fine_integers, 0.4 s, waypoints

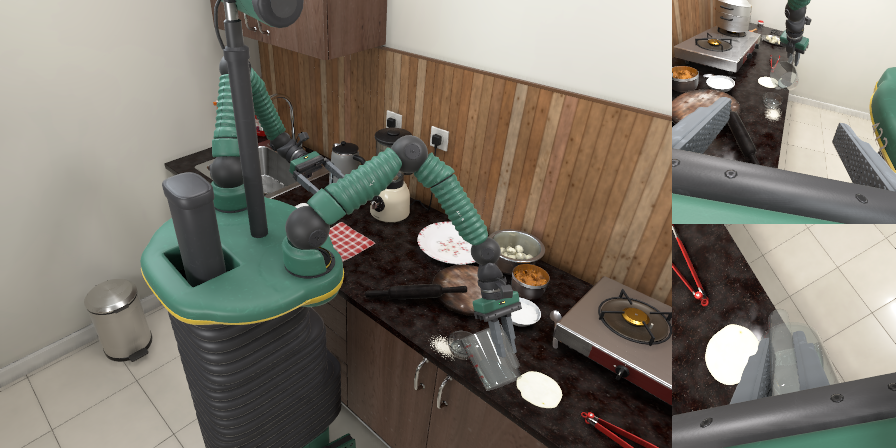R 366 -619 1038, -14 -50 -85, -96 27 -1, 22. L 350 76 1229, 8 -95 -29, -100 -8 0, 110. Base. Camera -501 -1027 2016, 51 65 -56, 78 -63 -2
36603,-61880,103757,16077,-21338,4566,2185,34962,7621,122871,14952,-13724,11051,11000,0,0,0

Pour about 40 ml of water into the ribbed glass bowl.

37362,-59227,103964,14911,-19760,5877,6,34986,7794,122857,14937,-13710,11058,11000,4,13,-1
